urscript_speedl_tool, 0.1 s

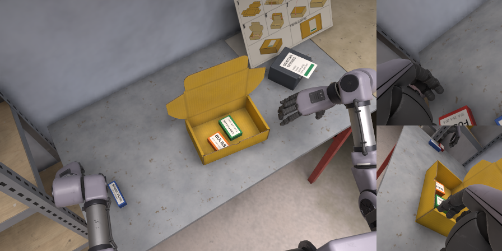R 285 910 536, -11 98 16, -99 -9 -10, 96, tips 15 -13 123, 26 106 124, 5 106 125, -16 106 122, -39 99 105. L -411 959 361, 0 100 0, 55 0 -84, 70, tips 15 -4 125, 24 -90 126, 5 -89 126, -15 -89 122, -37 -88 109. Base. Camera 1028, -7 86 50, 100 8 0

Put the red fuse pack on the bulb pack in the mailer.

speedl(in_tool([0.000, 0.000, 0.000, 0.00, 0.00, 0.00]), a=5) # right
rq_move(0) # right
set_thumb([0.000, 0.000, 0.000]) # right
set_index([0.000, 0.000, 0.000]) # right
set_middle([0.000, 0.000, 0.000]) # right
set_ring([0.000, 0.000, 0.000]) # right
set_little([0.000, 0.000, 0.000]) # right
speedl(in_tool([0.004, -0.002, 0.133, 0.04, 0.00, 0.04]), a=5) # left
rq_move(80) # left
set_thumb([0.000, -0.009, 0.000]) # left
set_index([0.000, 0.000, 0.000]) # left
set_middle([0.000, 0.000, 0.000]) # left
set_ring([0.000, 0.000, 0.000]) # left
set_little([0.000, 0.000, 0.000]) # left
set_base([0.000, 0.000, 0.00])
